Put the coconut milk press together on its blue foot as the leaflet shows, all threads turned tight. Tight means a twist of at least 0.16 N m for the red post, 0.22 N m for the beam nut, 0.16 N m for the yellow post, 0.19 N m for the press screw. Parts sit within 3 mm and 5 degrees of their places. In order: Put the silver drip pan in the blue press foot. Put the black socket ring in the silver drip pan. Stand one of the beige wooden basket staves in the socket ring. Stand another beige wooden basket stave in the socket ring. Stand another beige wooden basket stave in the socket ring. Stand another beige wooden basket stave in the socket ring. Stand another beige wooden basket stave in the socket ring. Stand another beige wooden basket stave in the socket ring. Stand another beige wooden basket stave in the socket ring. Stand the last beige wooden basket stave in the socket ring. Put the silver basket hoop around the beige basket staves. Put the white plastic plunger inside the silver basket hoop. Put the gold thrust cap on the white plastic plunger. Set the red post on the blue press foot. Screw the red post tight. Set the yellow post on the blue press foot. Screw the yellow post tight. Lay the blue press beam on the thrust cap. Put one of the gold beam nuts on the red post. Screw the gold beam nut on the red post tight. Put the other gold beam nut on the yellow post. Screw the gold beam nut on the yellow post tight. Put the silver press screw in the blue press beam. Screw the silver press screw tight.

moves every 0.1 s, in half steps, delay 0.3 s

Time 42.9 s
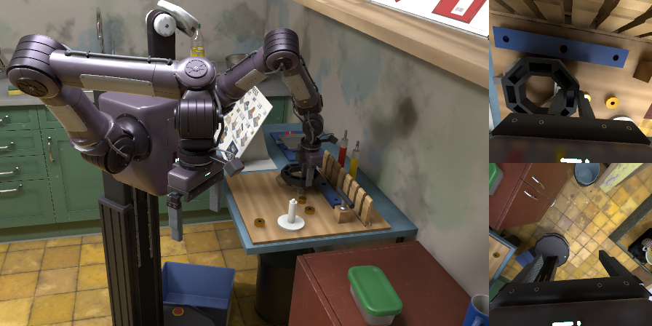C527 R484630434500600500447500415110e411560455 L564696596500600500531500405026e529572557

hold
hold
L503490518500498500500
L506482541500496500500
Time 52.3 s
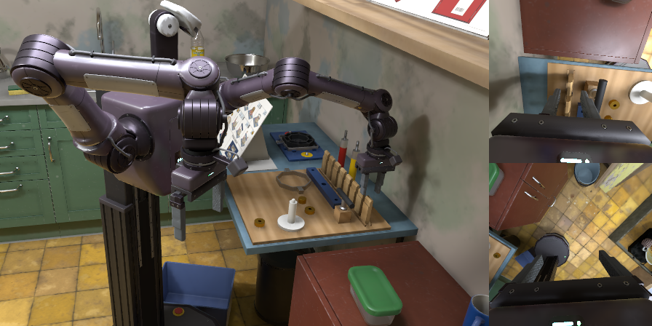C527 R485629434500600500447500415110e411561455 L608681557500600500403500476039e535588548

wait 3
L498500503
L500500504
L500500504
hold
hold
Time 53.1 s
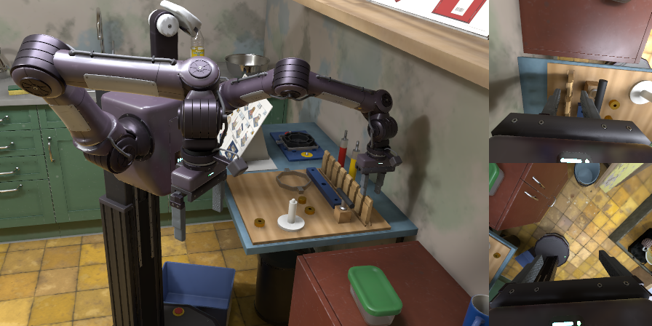C527 R485630434500600500447500415110e411561455 L607681558500600500403500476039e535588548

L498516503500500500484
L499536502e512516503
L501540503
L501534503
L499520502
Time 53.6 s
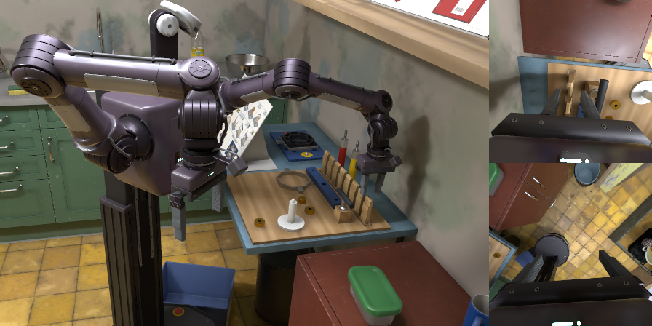C527 R485630434500600500447500415110e411561455 L608682558500600500403500476039e536589548

hold
hold
hold
hold
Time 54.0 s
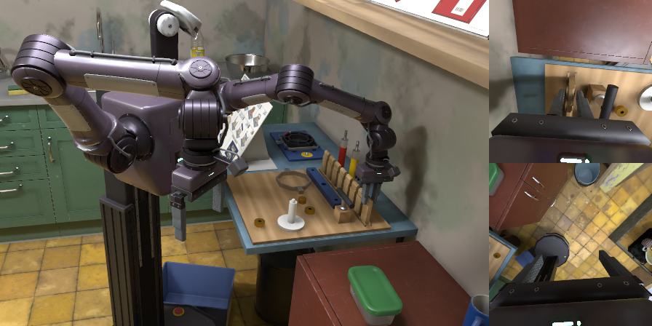C527 R485630434500600500447500415110e411560455 L608690558500600500403500476023e538592548

hold
L499498502500500500477
hold
hold
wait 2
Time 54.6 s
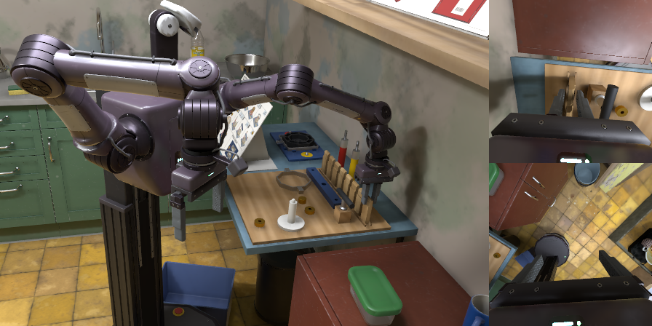C527 R485630434500600500447500415110e411561455 L608690558500600500403500476023e538592548

hold
L499482502
L499450502
L495416504
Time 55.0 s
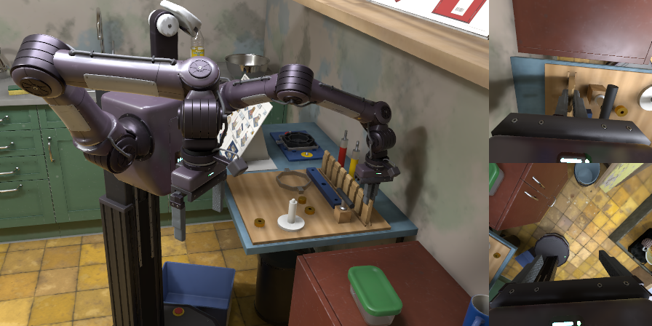C527 R485630434500600500447500415110e411560455 L608690558500600500403500476009e538592548

L492392509
L487384518
L482390531
L474416548e477448531
